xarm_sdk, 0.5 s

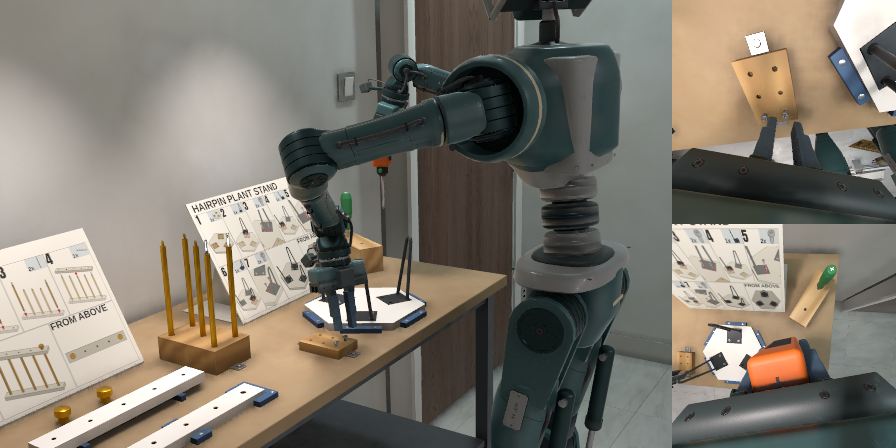R 545 -213 341, 30 7 -95, 27 -96 1, 42. L 360 227 59, -20 8 -98, -43 -90 1, 22. Base. Camera -540 1491 647, 57 -79 -24, -82 -58 -4
right.set_servo_cartesian([545.3, -213.0, 341.4, 179.3, -18.0, 15.7])
right.set_gripper_position(323)
left.set_servo_cartesian([360.4, 227.4, 58.7, 179.4, 12.6, -25.5])
left.set_gripper_position(168)
base.move(0.0, 0.0, 0.0)

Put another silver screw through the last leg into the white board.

right.set_servo_cartesian([545.0, -212.9, 342.7, 179.3, -18.1, 15.7])
right.set_gripper_position(247)
left.set_servo_cartesian([360.4, 227.4, 50.2, 179.3, 12.0, -25.1])
base.move(0.0, 0.2, 0.0)
